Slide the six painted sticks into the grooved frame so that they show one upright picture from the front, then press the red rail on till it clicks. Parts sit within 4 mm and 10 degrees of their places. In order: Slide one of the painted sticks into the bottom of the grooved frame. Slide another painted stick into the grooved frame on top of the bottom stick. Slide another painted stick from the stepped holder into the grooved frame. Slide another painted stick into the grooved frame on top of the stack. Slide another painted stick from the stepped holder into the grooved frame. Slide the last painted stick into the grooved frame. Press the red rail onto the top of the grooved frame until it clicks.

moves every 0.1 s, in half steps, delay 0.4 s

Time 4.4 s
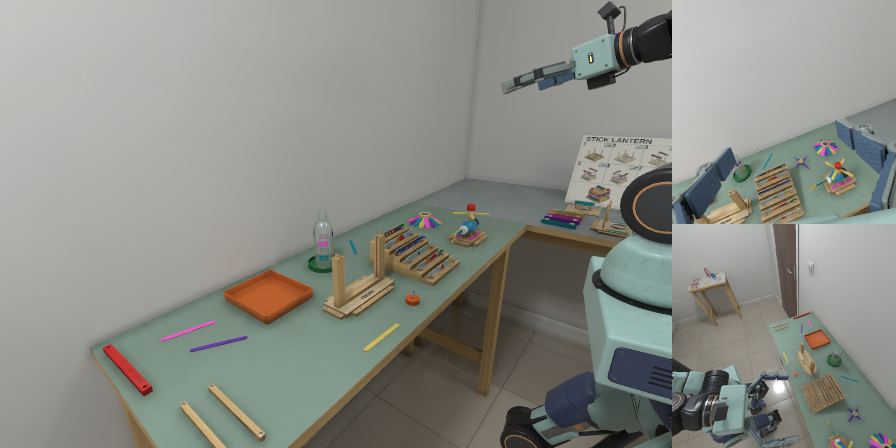C520 R602499460445530578582498558138e660476320

hold
B500501500
B501505500
B502511500
B504517500
B505522500
B506526500
B506530500
B506532500
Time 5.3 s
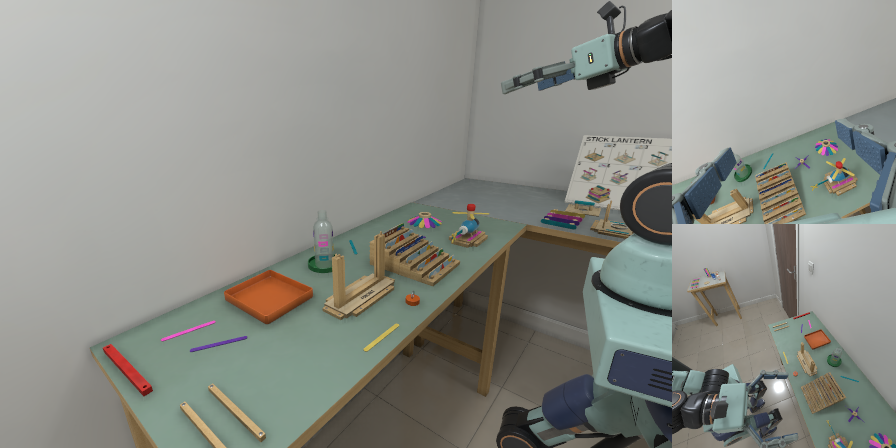C520 R601499459445530578582499558138e659476319

B507534500
B508536500
B508537500
B508537500
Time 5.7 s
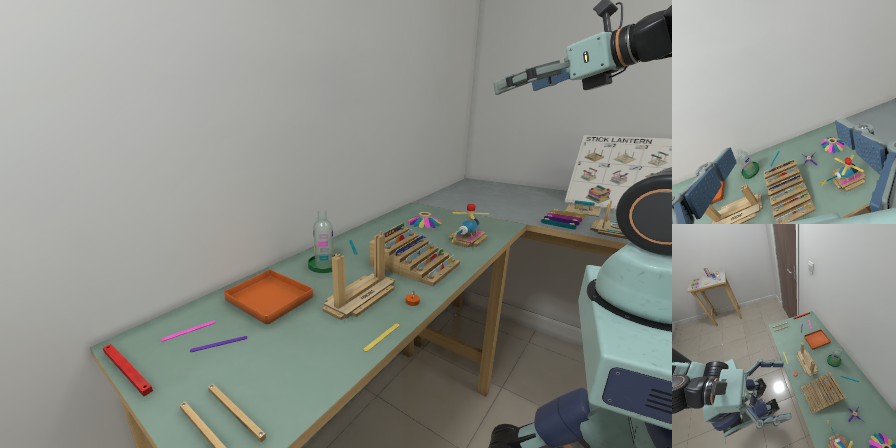C520 R594499452445530578582498558138e651476311

B507535500
B507532500
B506529500
B506526500
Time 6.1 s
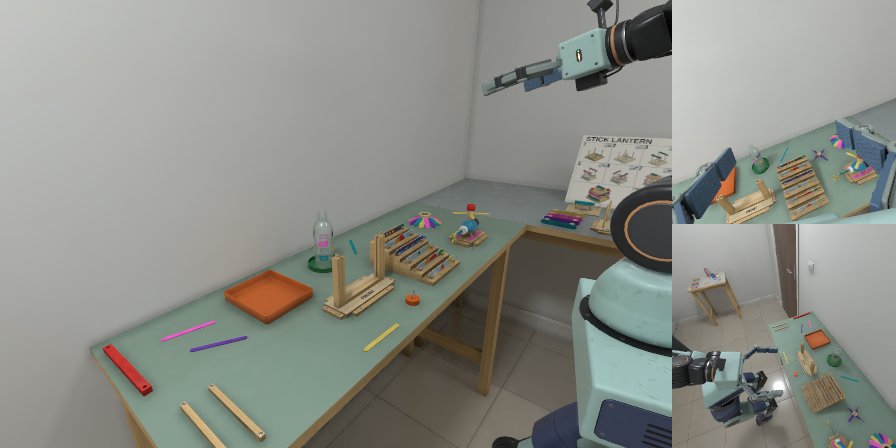C520 R583499439445530578582498558138e640476299

B505522500
B504517500
B502512500
B501507500
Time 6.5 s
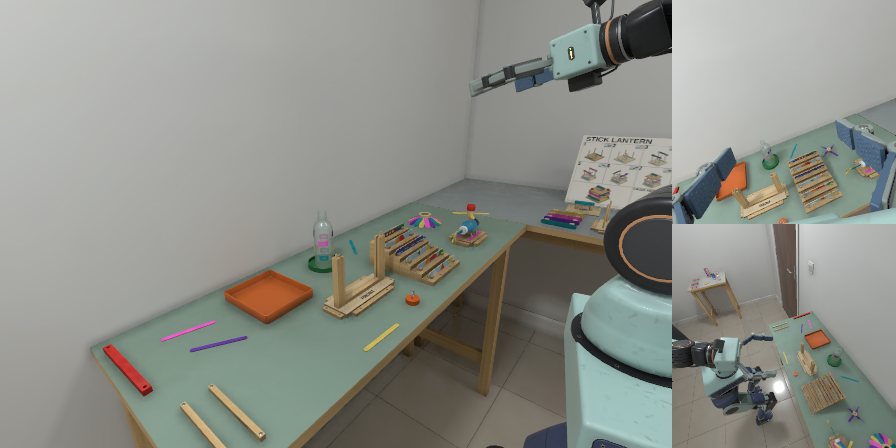C520 R573499428445530578582498558138e630476288

hold
hold
hold
hold
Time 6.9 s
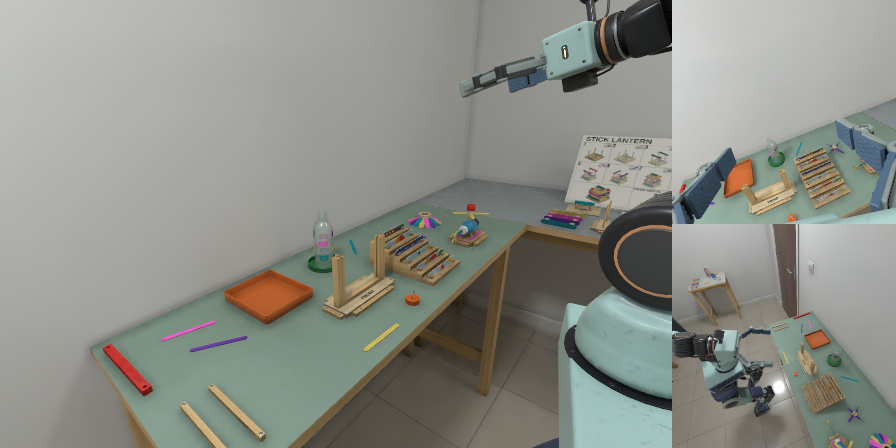C520 R567499422445530578582498558138e625476282

hold
R495498503506496485460
R488496507511490471460
R480496514516482454460
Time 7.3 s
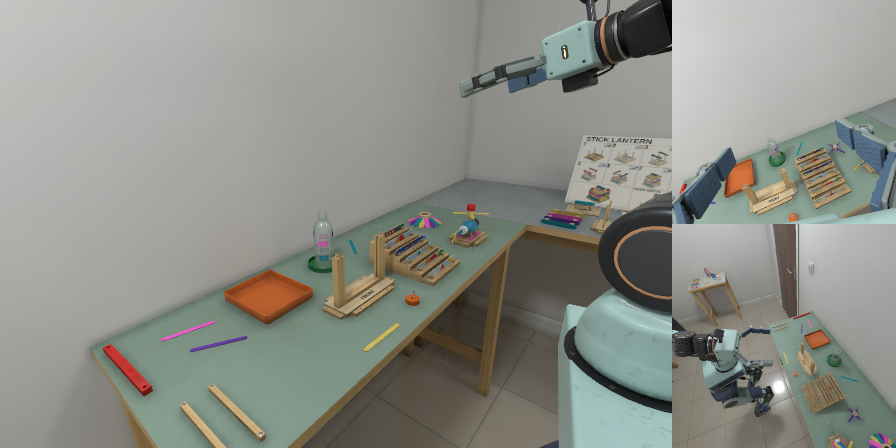C520 R567499422445530578582498558138e625476282

R475496516519476444460
R470498517523474439460
R469500515523472439460
R470502517521470440460
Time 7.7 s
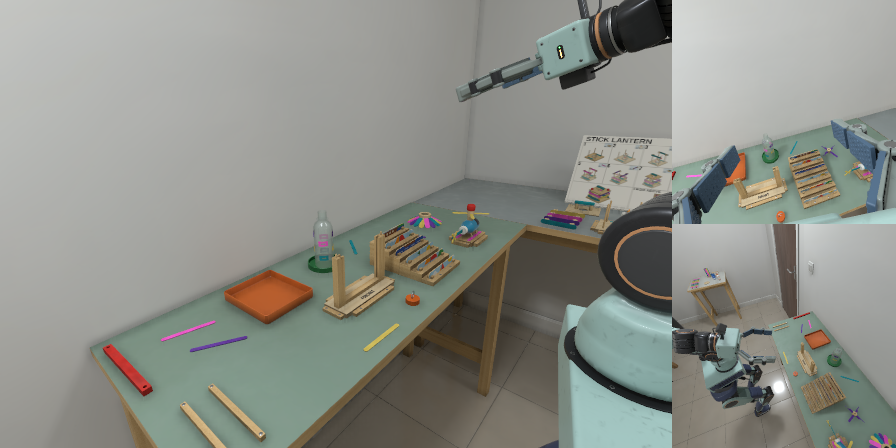C520 R566498422446532578579487560130e624475283

R469504518520470441460
R469508518518468442460
R469508518518466442463
R469510518516464443500
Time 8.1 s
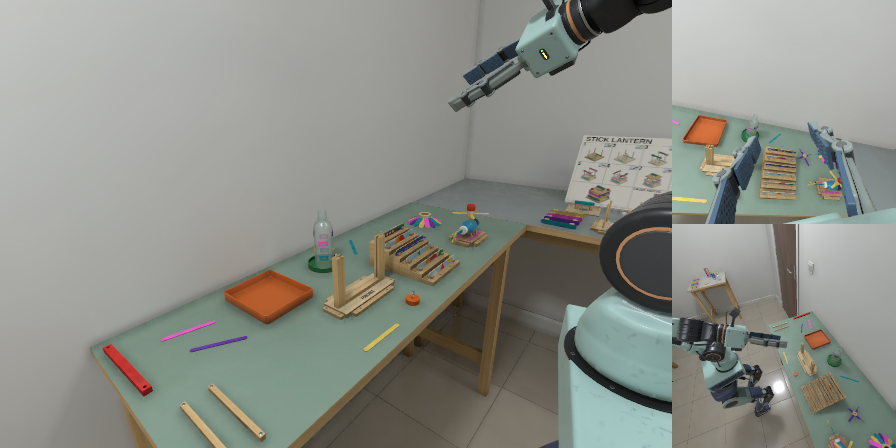C520 R559498426449545573547443568067e620468290

R469514518516464443500e491476553
R469516518514462444500e502480561
R470516519513460445500e496480562
R470520519511458446500
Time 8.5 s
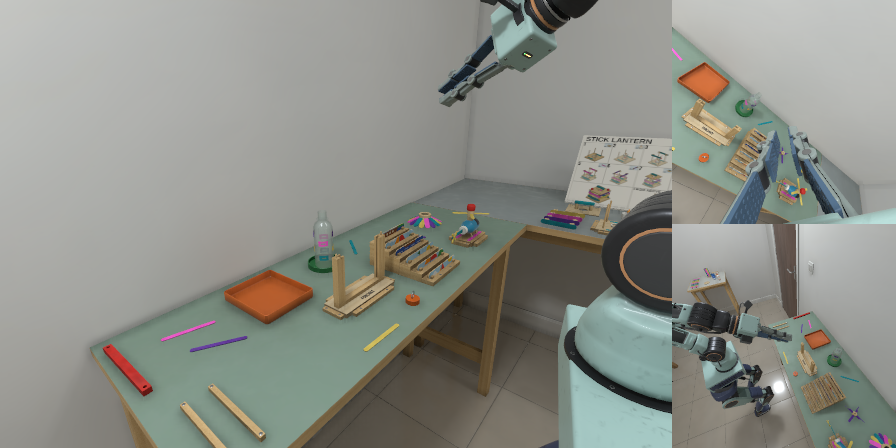C520 R553499430453555569506424565017e617461300

R470522519511456446500e478480558
R471524521511456446500e476482559
R472524520510454448500
R472526520507452450500
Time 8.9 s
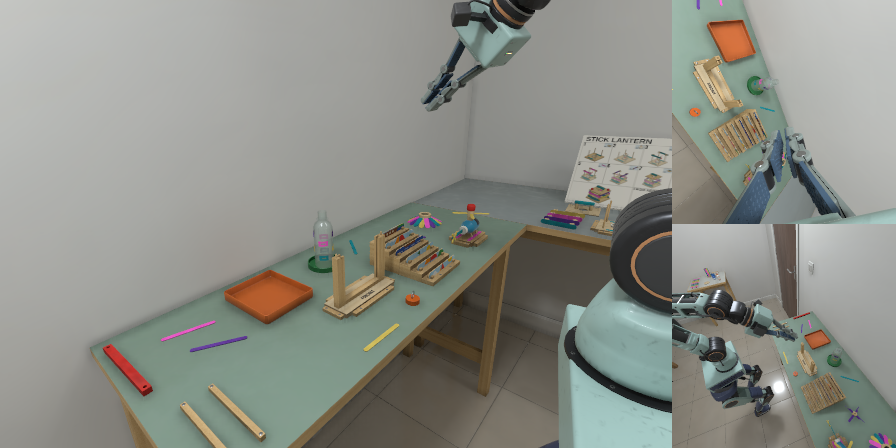C520 R547502434460567563455426550007e615456312

R475528521505452451500
R477530524505450451500
R477530524505448451500
R480530525503448452500
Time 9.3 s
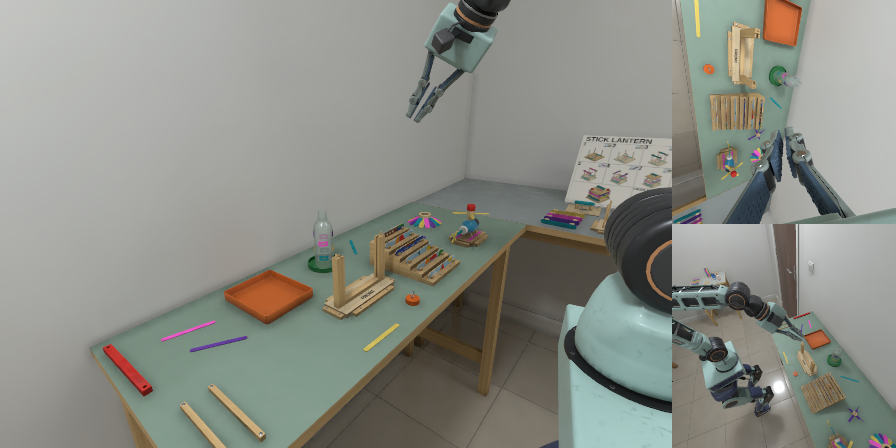C520 R540508438470578555414453519007e609452325

R482532526501446453500
R483532528499446457500
R486534528497444458500
R489536529497442458500
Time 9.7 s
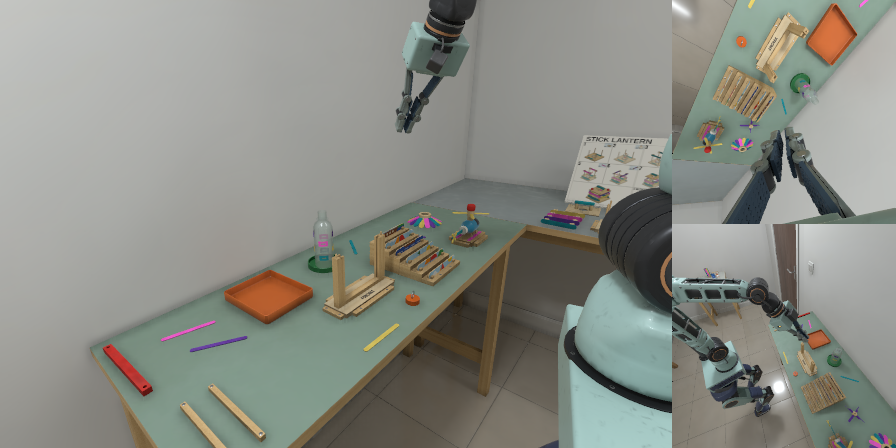C520 R535514443478584549402483486007e596449335

R493538532495442459500
R495538535493442463500
R497538536491440464500
R503538537490438466500
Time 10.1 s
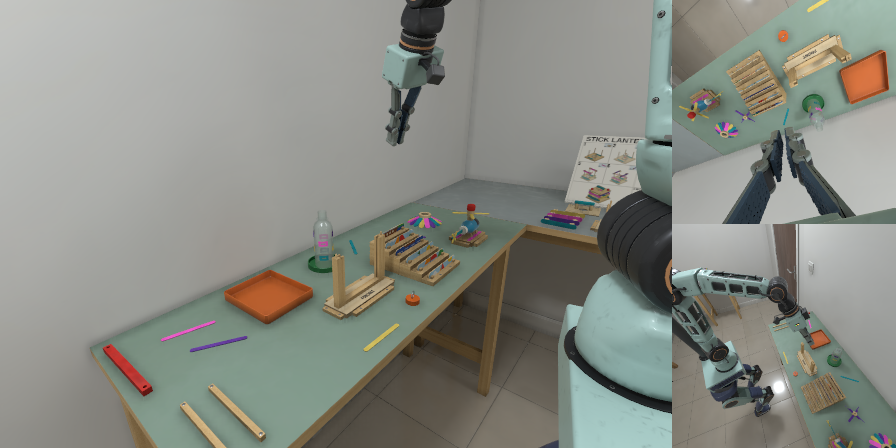C520 R531522450490591541419517443007e577449341

R505538538489438467500
R512540542488438470500
R516542544486436471500
R523542545485436474500
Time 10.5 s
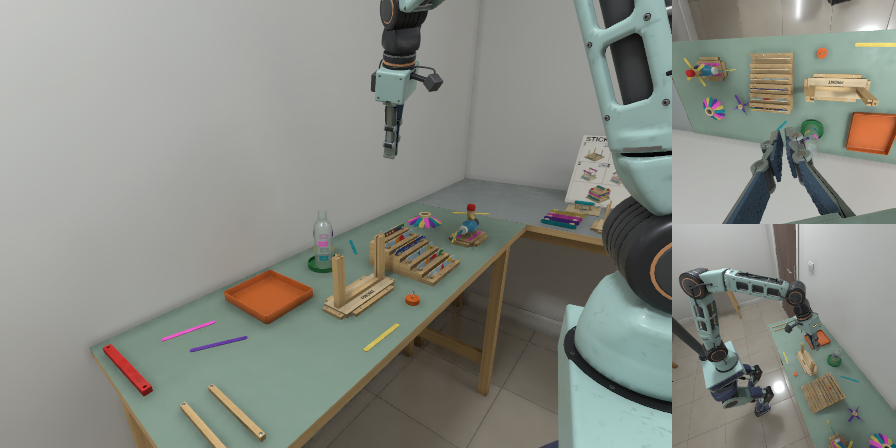C520 R530530457500594533459530414007e559453350

R527544549485434477500
R536544551482434480500
R545548551481434483500
R550564548483440486500e508542567
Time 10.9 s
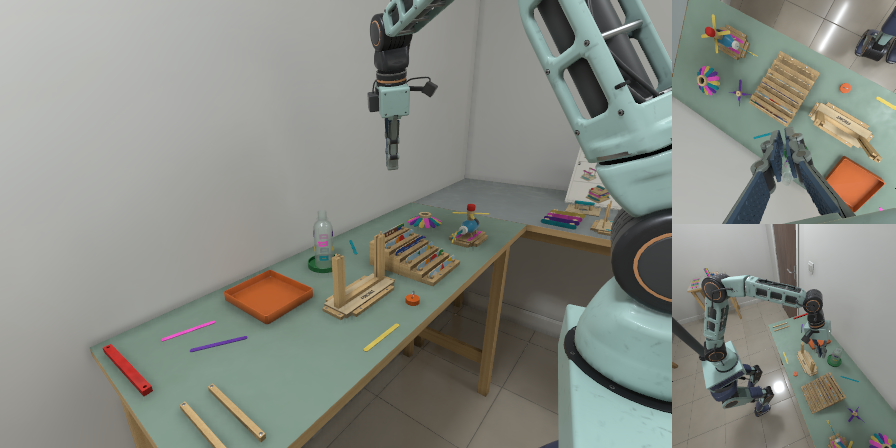C520 R533538466507597525510524403007e551460363

R550584541485448490500e508542562
R536606528490466494500e502538549
R520618514496482497500e495532535
R505618504500492500500e490530526
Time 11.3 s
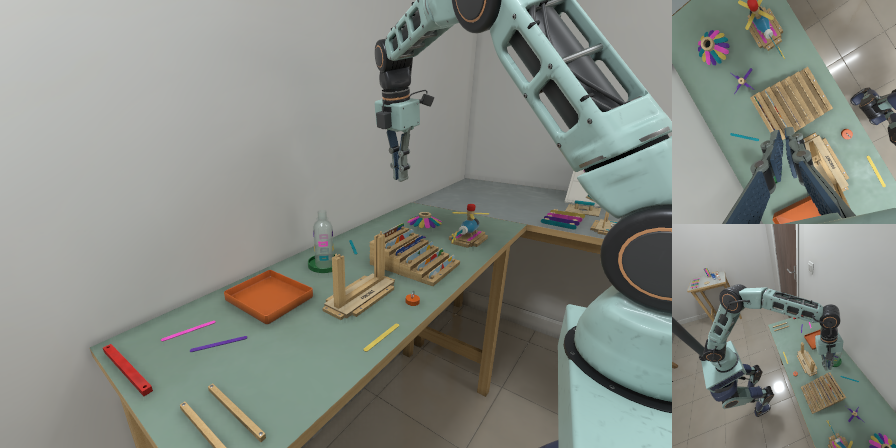C520 R539547476511598517551509415007e550468379

R500610500e488530523
R502588499
R499562498
R499530498
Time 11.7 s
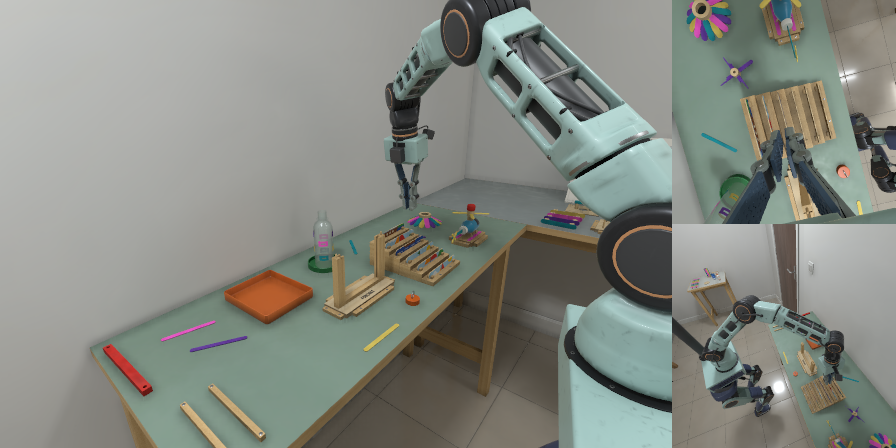C520 R547572482512599512573499432007e550477390

hold
R500500500
R500500500
hold
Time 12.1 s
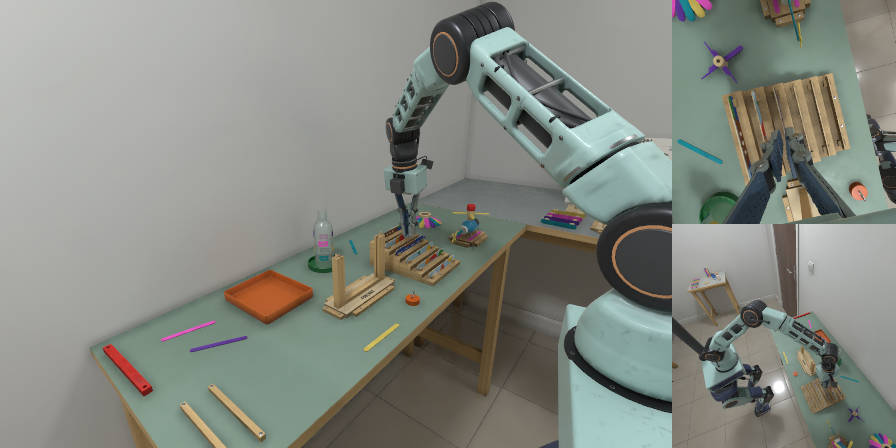C520 R547589482512599512573500432007e548483395

R504506503
R507514505500502500500
R506526503
R503532501
R500530500
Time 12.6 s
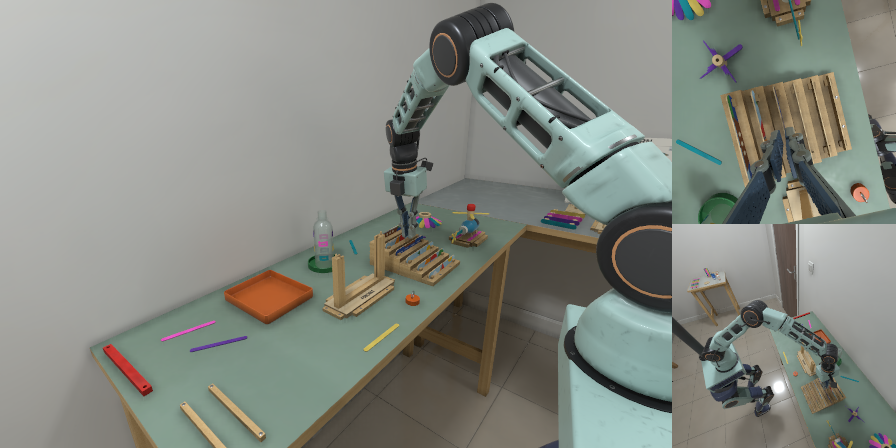C520 R547590482511599512573500432007e548483395

R501522502
R500512500
hold
hold
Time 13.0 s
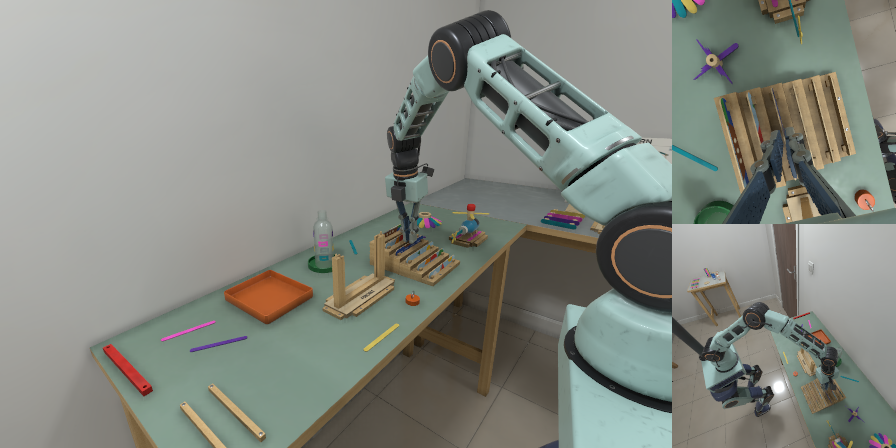C520 R548595483512599512573500432007e548486397

R500500500500500500493
hold
hold
hold
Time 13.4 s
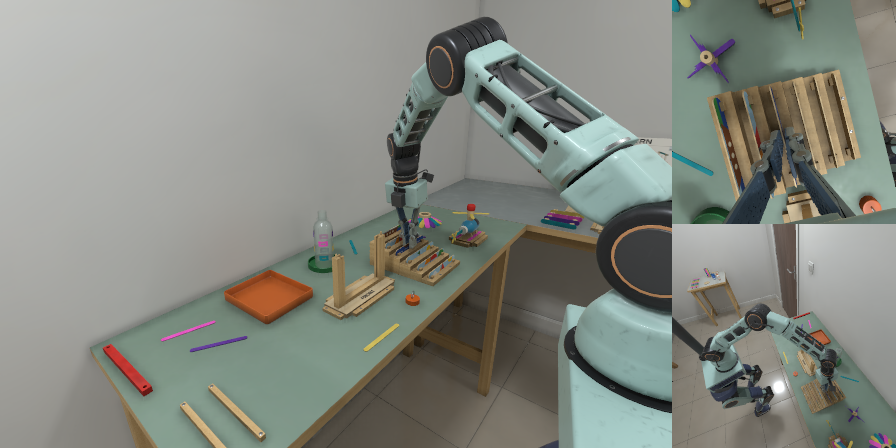C520 R548598483512599512573500431007e548487398

hold
hold
hold
hold
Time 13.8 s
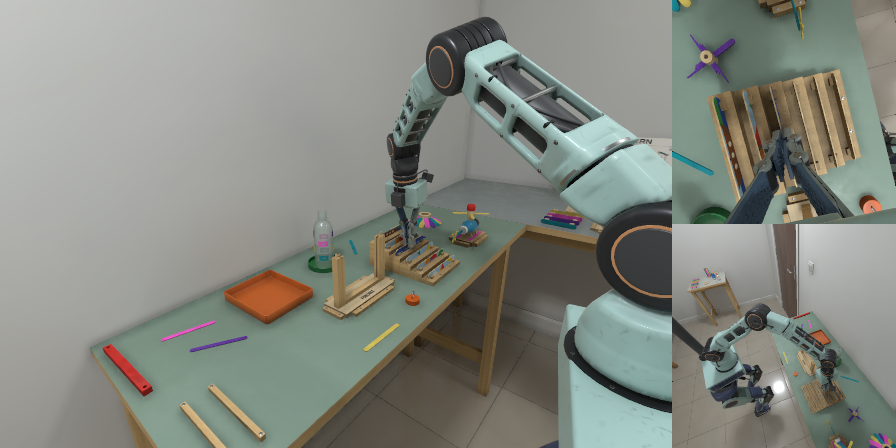C520 R548598483512599512573500431001e548487398

R500480500
R500456500
R500430500
R499416498
R489410488e500464468
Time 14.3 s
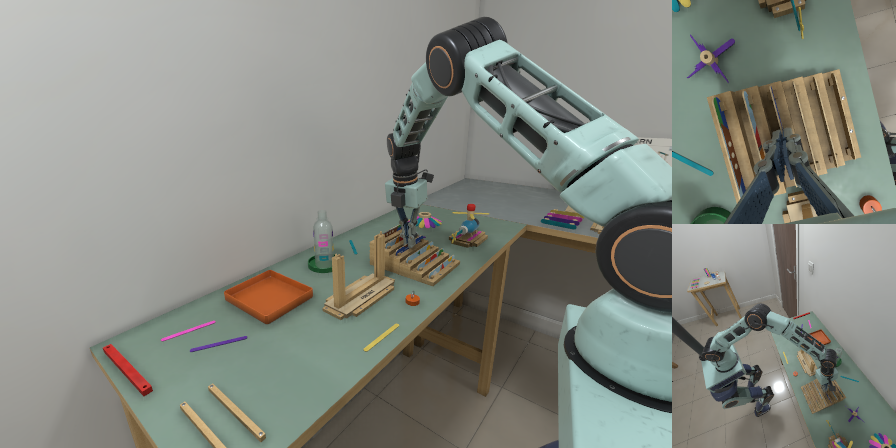C520 R548598483512599512573500431001e548487398

R475416475e494464460
R454442455e487464452
R440466438e481466446
R433486430e479470446
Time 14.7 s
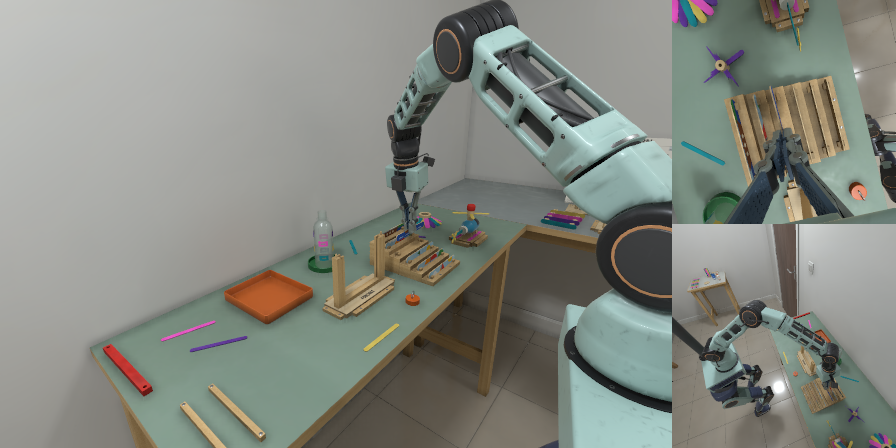C520 R548584483511599512573500432001e550481394

R430496429e479474450
R432500428e480478452
R432502428
R431500426
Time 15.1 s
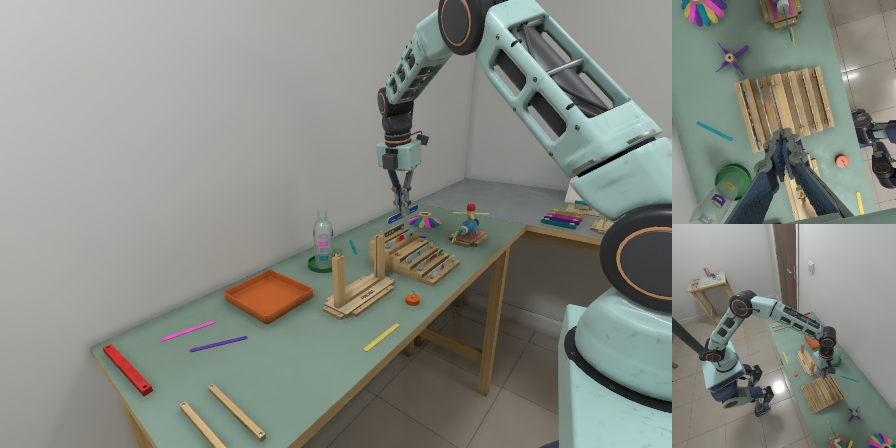C520 R541571476511599513573500432001e547473384

R431500431500498500500
R437502437
R445504444
R463512459498500501500
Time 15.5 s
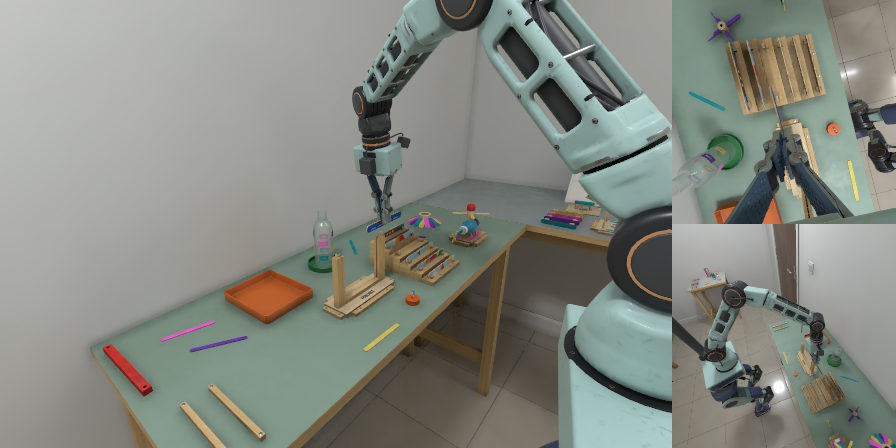C520 R525571458512599513573500432001e543468373

R476516474
R488514486
hold
hold
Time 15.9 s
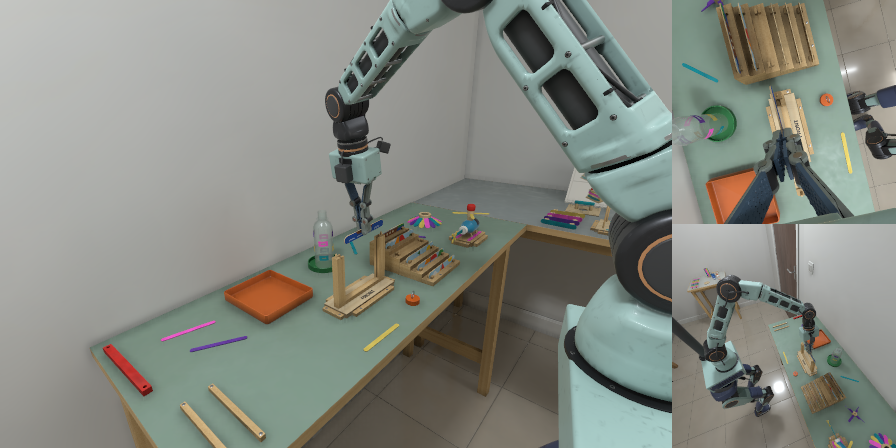C520 R513571445512598513573500432001e540465364

hold
hold
R505500504
R510500506499502498500
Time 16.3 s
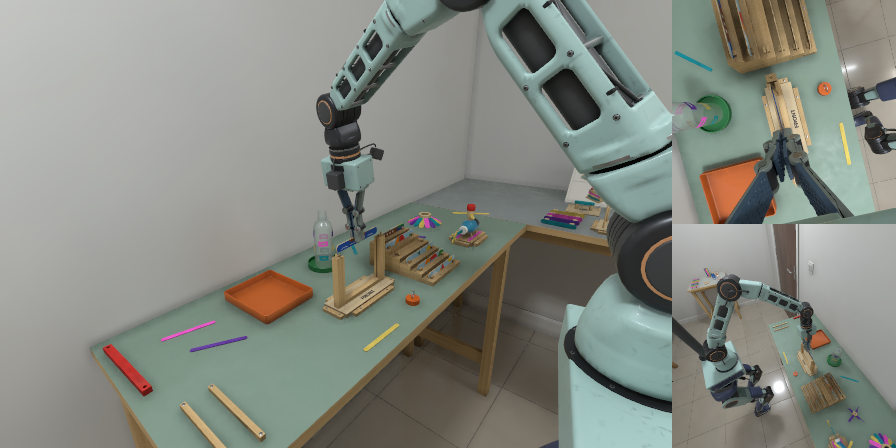C520 R508573440512599513573500432001e539465363

R509508504
R504516503
R500524500
R500530500
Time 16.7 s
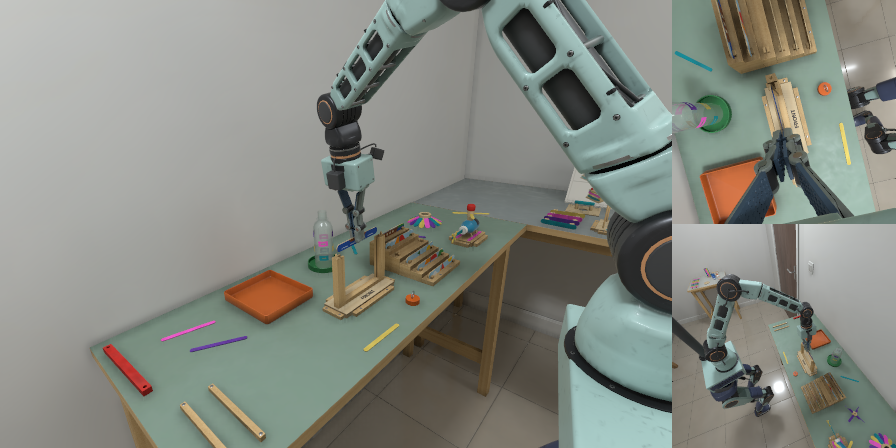C520 R508573440511599512573500432001e539465363

R500542500
R500556500e479522512
R500572500e472528516
R499580498e473532522
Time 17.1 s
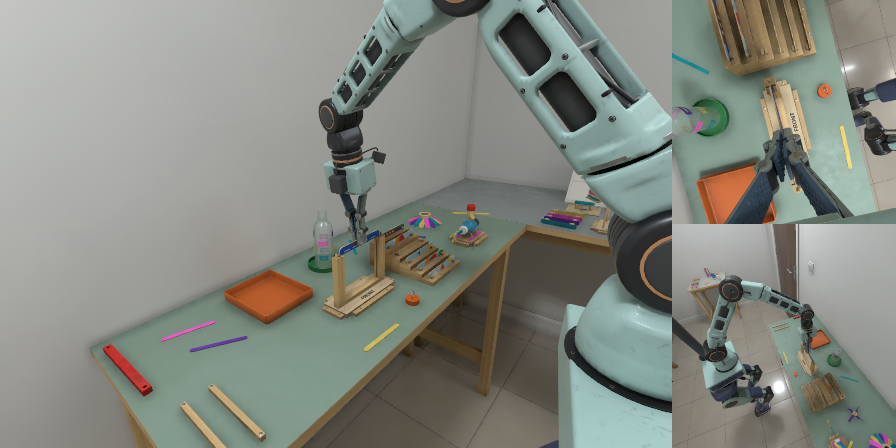C520 R510576441512599512573499432001e538467365

R500576500e476530523
R500566500e481528520
R501550497e486522515
R502532499e492514509
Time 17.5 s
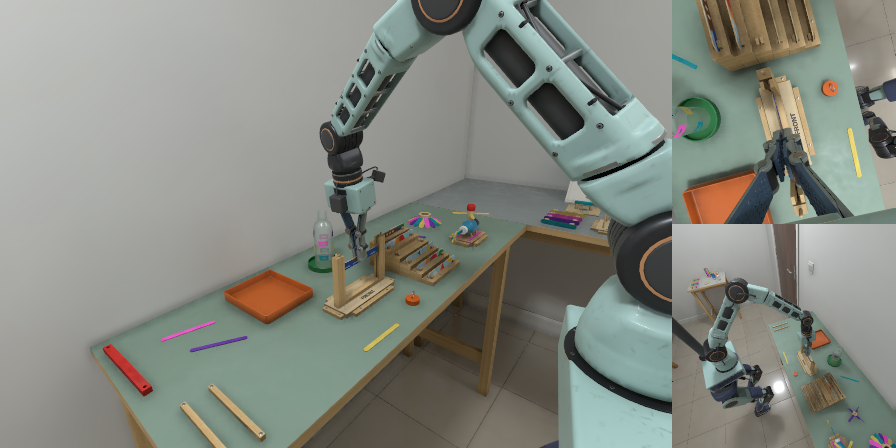C520 R510588441513599512573499431001e534471367

R500514500e496506505
Re498502501
hold
hold
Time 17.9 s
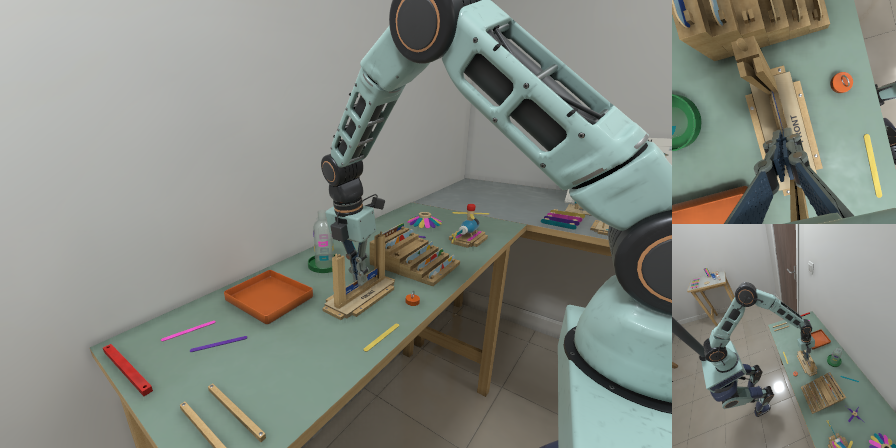C520 R510603441512599512573499431001e529477372

R500500500
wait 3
R500500500500500500510
R500500500500500500503
R500492500
R500472500
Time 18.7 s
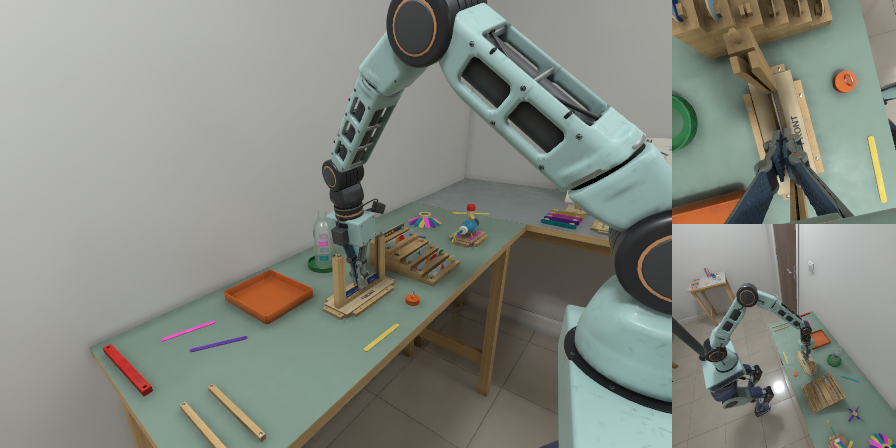C520 R510604441512599512573499431001e529478372

R500448500
R500424500
R498408501
R498400501
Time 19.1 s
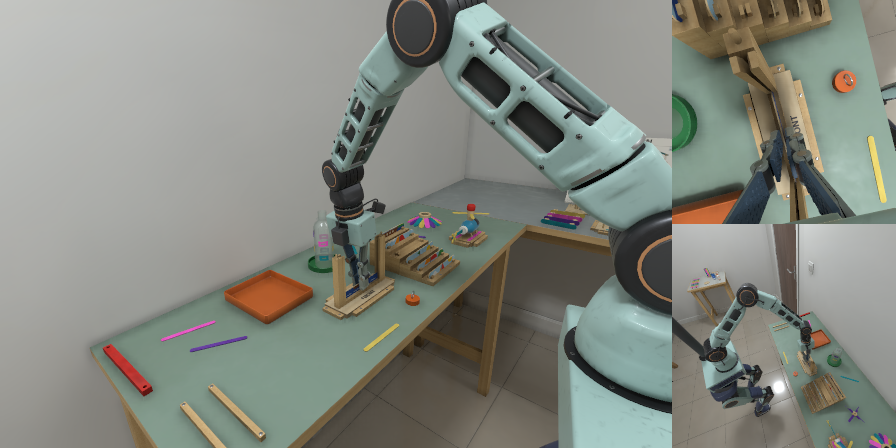C520 R510604440512599512573499431008e529478372

R506404510
R516414532501500497500
R529436555504500495500
R537470573506500494500e496516525
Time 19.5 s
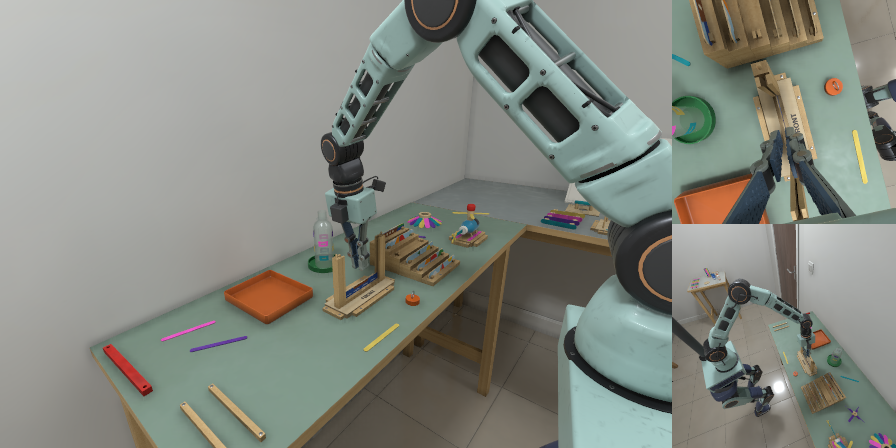C520 R510589441512599512573500432008e534471367

R545492587507500492500e488528539
R545502592507500492500e490532547
R545502592508500493500e493534550
R547506593510500494500
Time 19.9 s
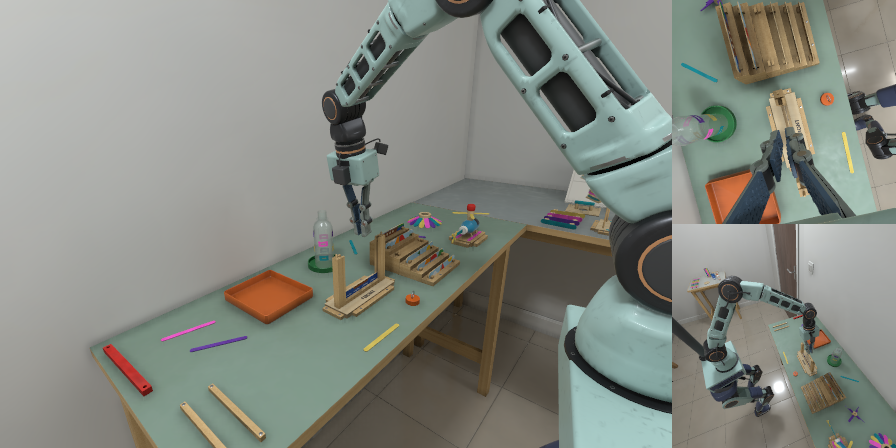C520 R512572445513598513573500432008e540466366

R544514590510500494500
R543524588509500492500
R541536580508500493500
R533544566507500496500
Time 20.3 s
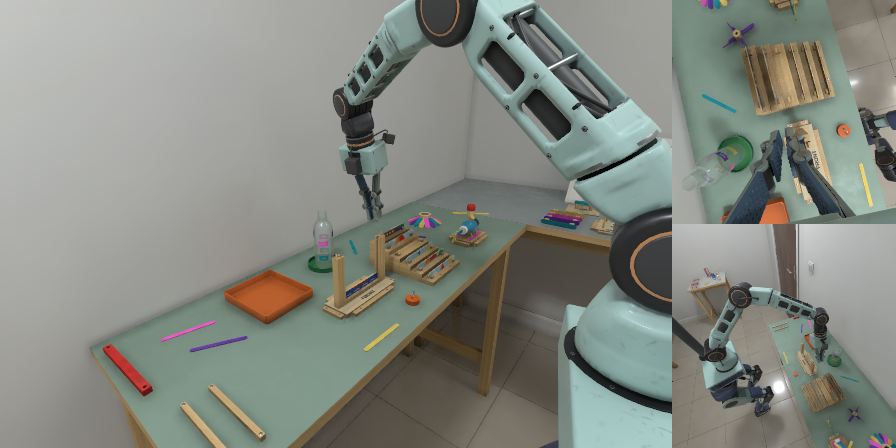C520 R522569466519597518573499431008e538473376

R526544550507500496500
R517538534
R510526522
R504512511
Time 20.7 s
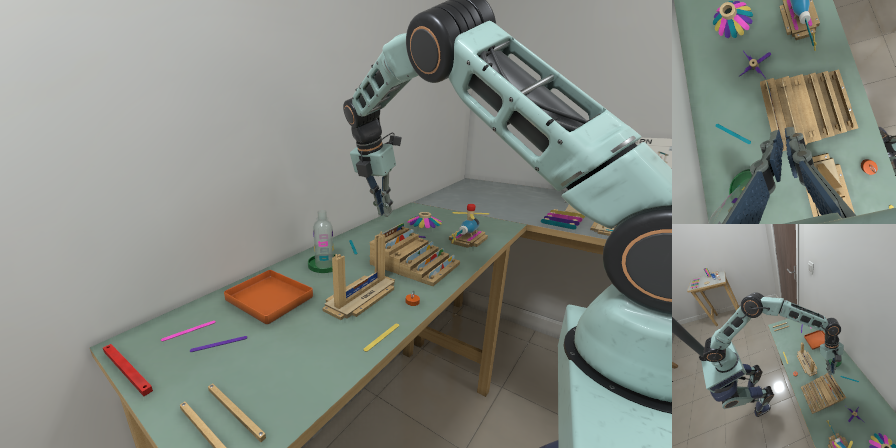C520 R531574485523594524573499431008e538483388

R499504503502498499500
R499500498
hold
R500508500
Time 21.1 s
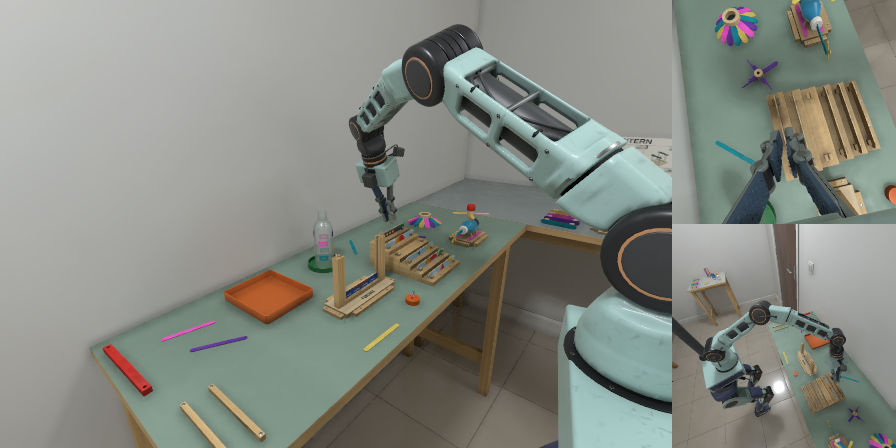C520 R536582494525593526572500431008e538491394

R499530498
R499544498
R500540500
R500526500
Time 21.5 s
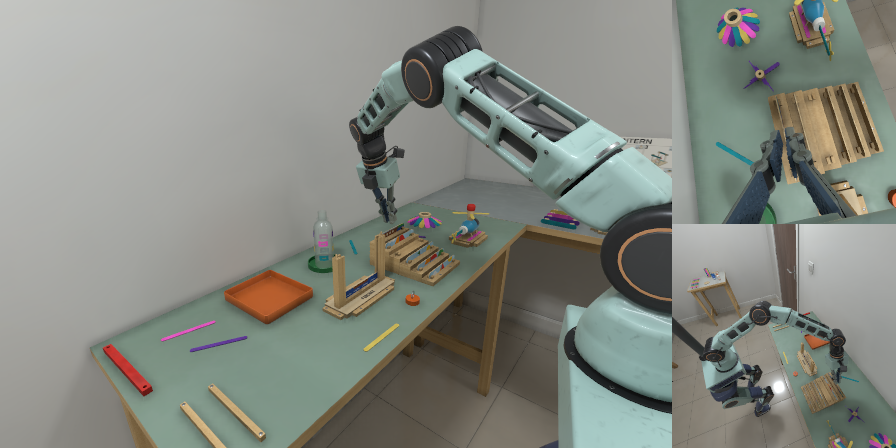C520 R536583494526593527573500432008e538491394

R500514500
hold
hold
R500498500500500500492
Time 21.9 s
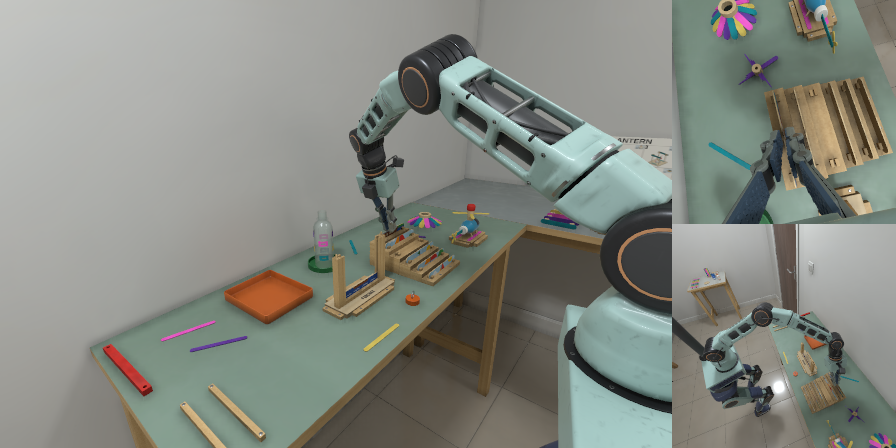C520 R535589494526593527573500432008e537493396

hold
hold
hold
hold
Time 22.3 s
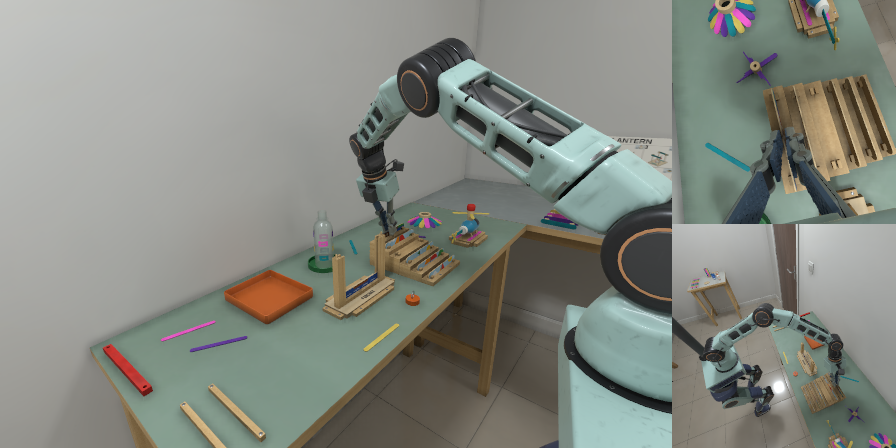C520 R535592494526593527573500432008e536494396

hold
hold
hold
R500478500500500500500
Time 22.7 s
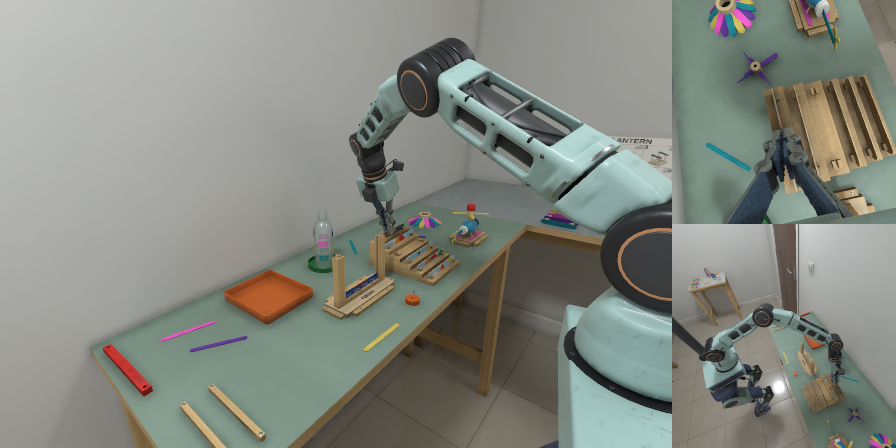C520 R535591494526593527573500432001e536494396

R500452500
R497424495e503470480
R491412484
R476422458
R466444432
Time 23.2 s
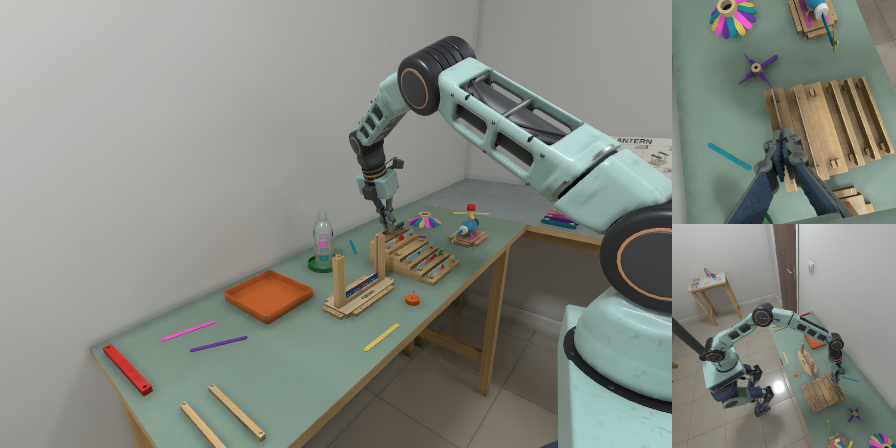C520 R535590494526593527573500431001e537493396

R455472413
R452492406
R451500404
R452500403
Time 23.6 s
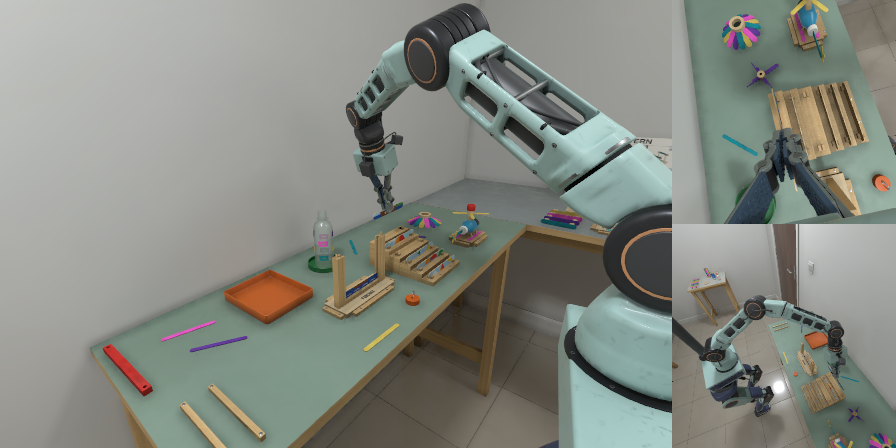C520 R532572488525593527573500432001e537485389

R451500401
R451500404e490476437
R454500411e491482443
R461504423e495486455
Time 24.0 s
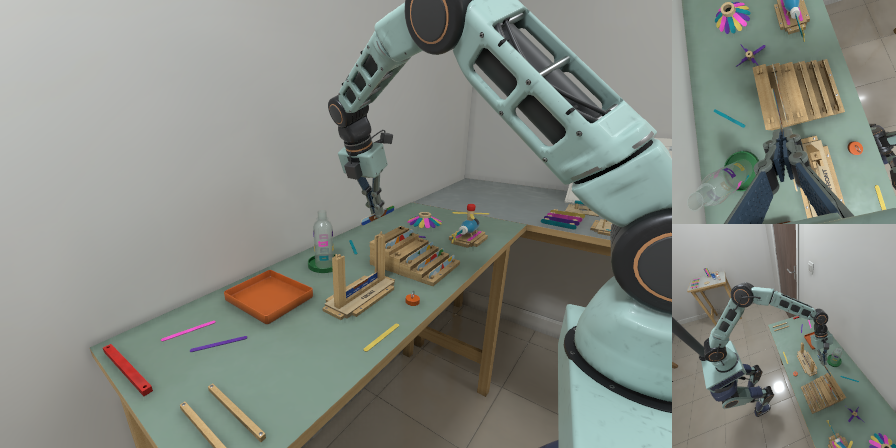C520 R522569467525593528573500432001e535474374

R472512442e495494471
R481518462e493500483
R491514484
hold
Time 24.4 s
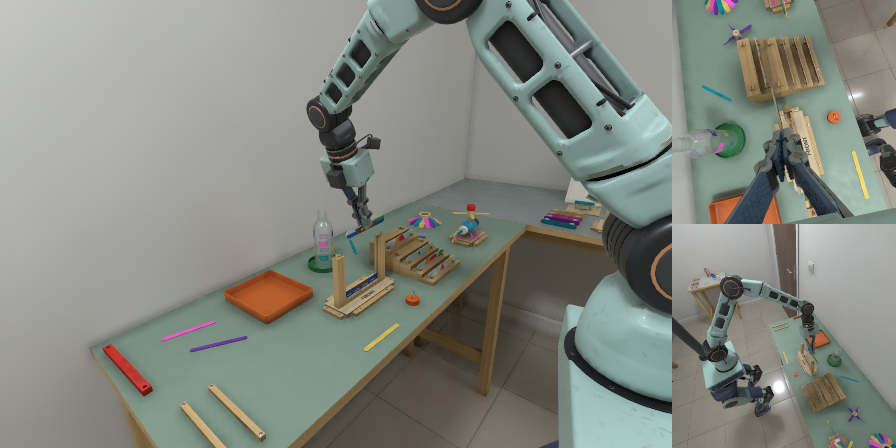C520 R513570447525593528573500432001e533468360

R500500500
hold
R500502500
R500510500
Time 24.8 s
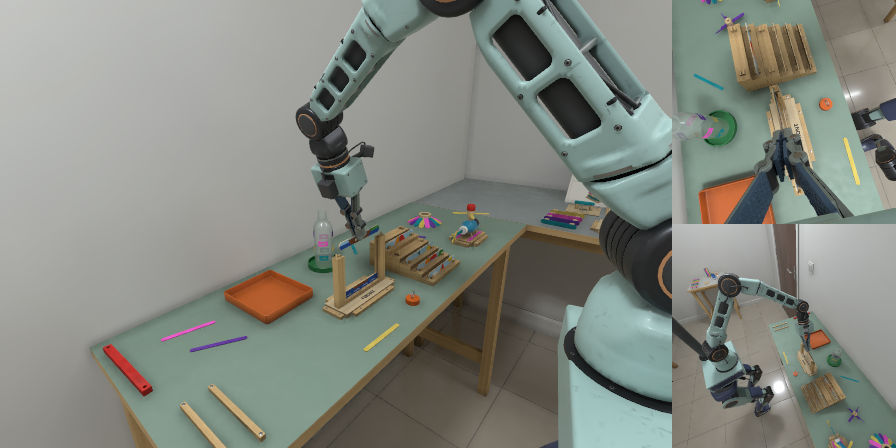C520 R509572440526593527573500432001e532467355

R502522499498500501500
R502528499
R500530500
R499538498
R500550500
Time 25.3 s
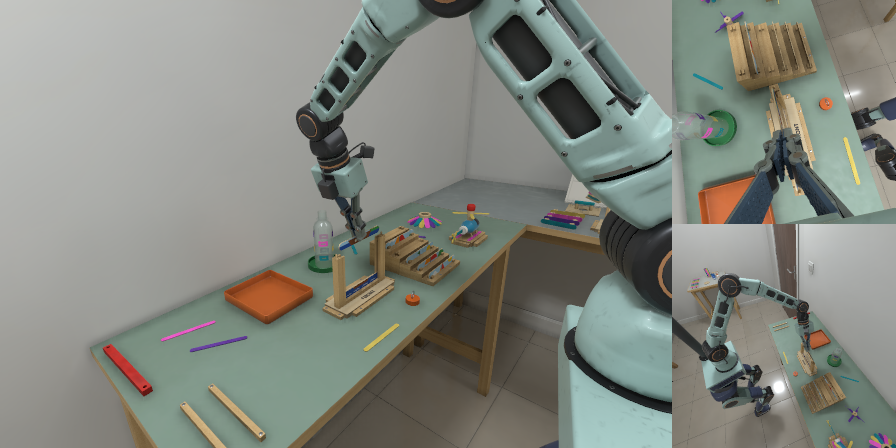C520 R509573440526593527573500431001e532468355

R500560500
R500568500
R499564498
R500552500
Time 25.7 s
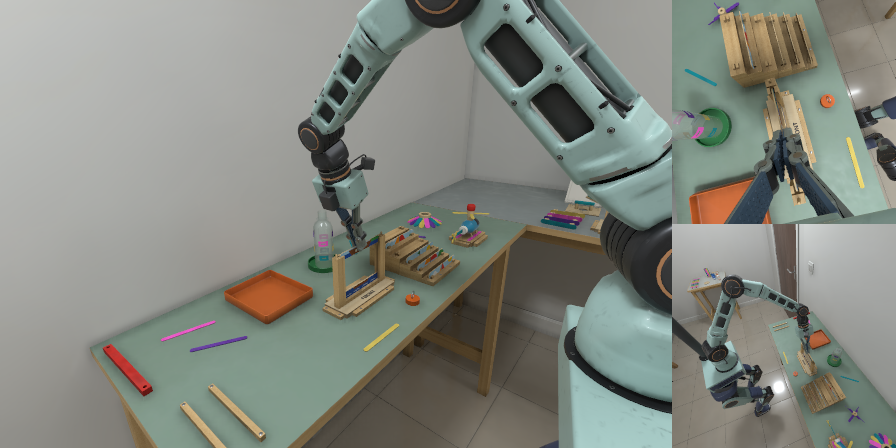C520 R509579440525593526573499431001e530470357

R500538500
R500526500
R499514498
hold
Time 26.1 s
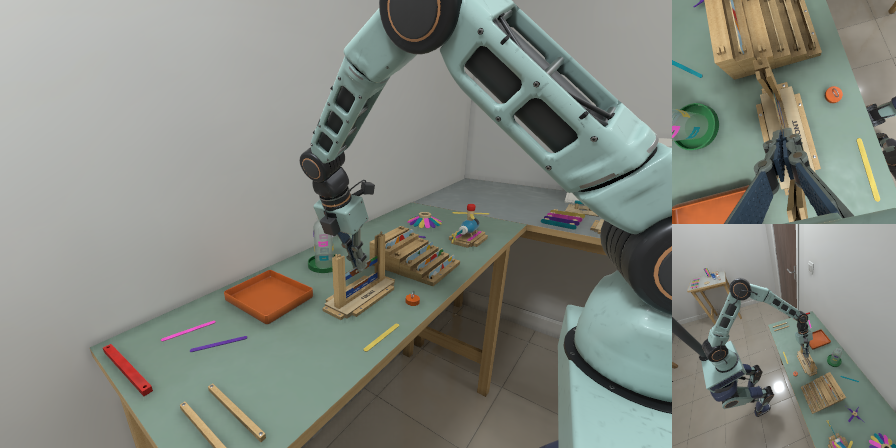C520 R509594440526593526573499431001e524476360

hold
R500502500500500500510
R500502500500500500503
R500498500
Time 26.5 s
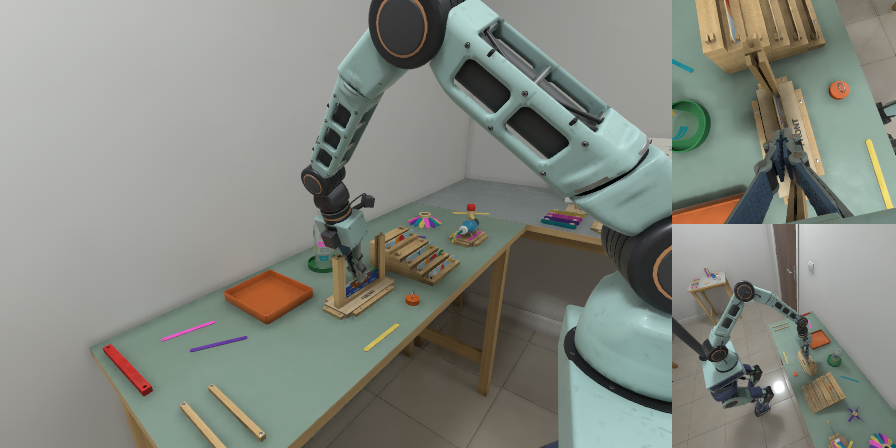C520 R509600440525593526573500431001e522479362

R500476500e506490490
R500452500e514478485
R499424498e529464482
R501406502e535460480
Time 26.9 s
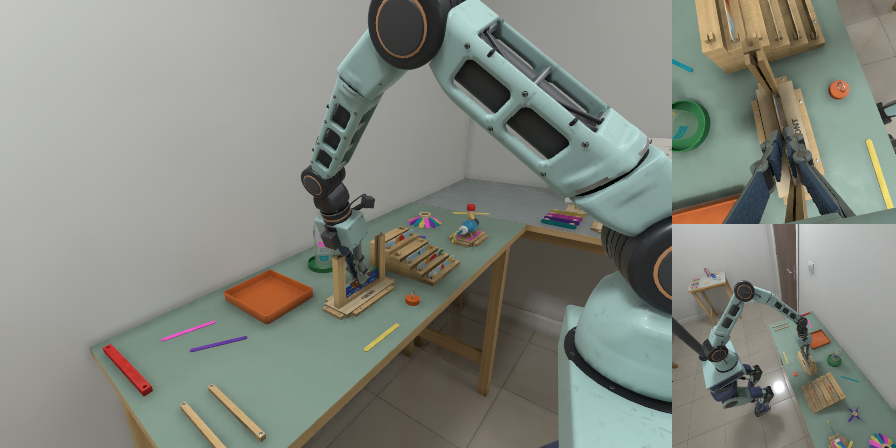C520 R509600440526593527573500431008e522479362

R507400505e539460480
R520402512e541464486
R548432528501500497500
R574464546503500496500
